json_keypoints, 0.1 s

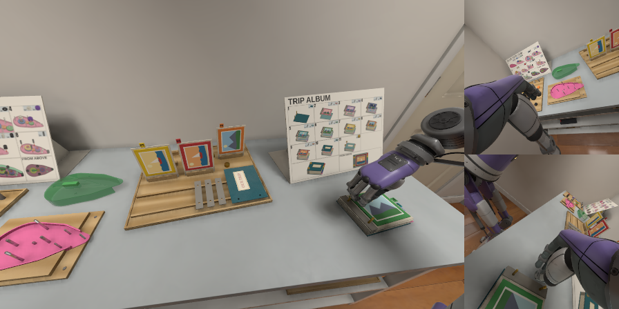R 230 -480 86, 0 -1 -100, 29 96 -1, 4, tips 14 39 124, 21 58 126, 4 57 125, -13 57 122. L 290 379 362, 0 0 -100, -100 0 0, 96, tips 15 12 123, 21 -106 124, 4 -106 125, -13 -107 122. Base. Head -29 39. Camera 177 -42 451, 68 -38 -63, -49 -87 0
{"right": {"points": [229.6, -479.3, 205.8, 226.1, -491.2, 85.8, 233.0, -468.6, 85.7], "thumb": [14.5, 38.8, 123.8], "index": [21.3, 57.6, 125.5], "middle": [4.0, 57.2, 124.8], "ring": [-12.7, 56.8, 122.0]}, "left": {"points": [289.7, 379.0, 481.9, 231.9, 379.5, 361.8, 347.9, 379.5, 362.0], "thumb": [15.0, 12.0, 123.1], "index": [21.1, -105.6, 124.2], "middle": [4.0, -106.2, 125.3], "ring": [-12.6, -106.9, 121.5]}, "base": [0.0, 0.0, 0.000], "head": [-0.511, 0.676]}

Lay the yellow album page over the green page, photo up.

{"right": {"points": [267.6, -439.0, 222.7, 258.3, -459.7, 102.6, 277.9, -417.6, 102.8], "thumb": [14.4, 26.0, 123.8], "index": [21.3, 66.7, 125.6], "middle": [4.3, 67.1, 124.8], "ring": [-12.6, 67.6, 121.9]}, "left": {"points": [289.9, 379.2, 481.8, 232.0, 379.7, 361.7, 348.0, 379.7, 361.9]}, "base": [0.0, 0.2, 0.000]}
